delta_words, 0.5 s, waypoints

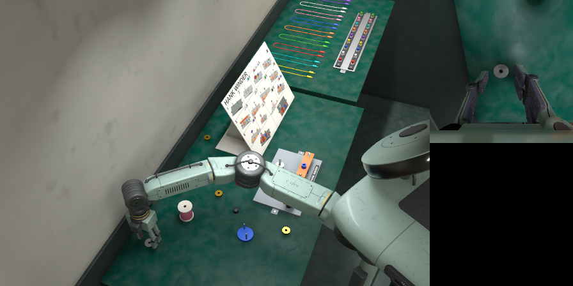R -309 1321 817, 0 100 0, 90 0 -43, 52. Base. Camera 1361, -4 73 69, 100 6 0

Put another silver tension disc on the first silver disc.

R down 21 away 1 close 11
